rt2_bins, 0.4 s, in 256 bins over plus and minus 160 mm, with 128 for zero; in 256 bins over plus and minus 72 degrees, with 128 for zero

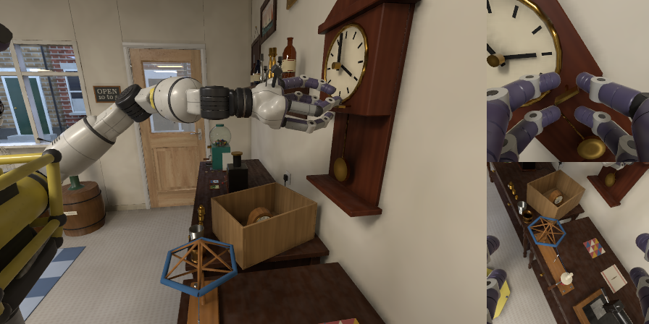R 333 -412 1475, 64 47 -61, 74 -59 31, 202, tips 29 -117 235, 29 116 235, -29 116 235, -29 -116 235. L 1017 -119 1454, 99 -15 -2, -13 -80 -58, 22, tips 30 24 235, 29 -24 235, -29 -24 235, -29 24 234. Camera 568 -713 1479, 28 92 -29, 95 -30 -1

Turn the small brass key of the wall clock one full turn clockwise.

0 128 128 128 128 128 128 0 128 128 128 128 128 128 128 128 128 128 128 128 129 135 129 45 139 123 226 128 128 128 128 128 128 128 128 128 128 128 128
